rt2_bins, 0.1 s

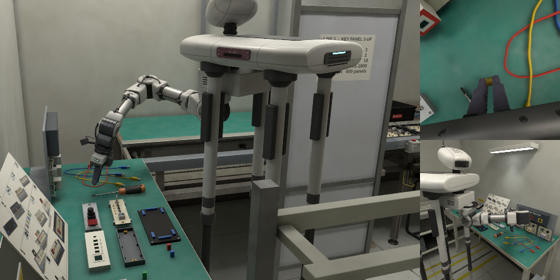R 503 386 45, 21 17 -96, 61 -79 -1, 10. Base. Camera -837 1259 677, 63 -72 -28, -75 -66 3

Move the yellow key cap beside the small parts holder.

0 121 142 128 128 128 128 238 128 128 128
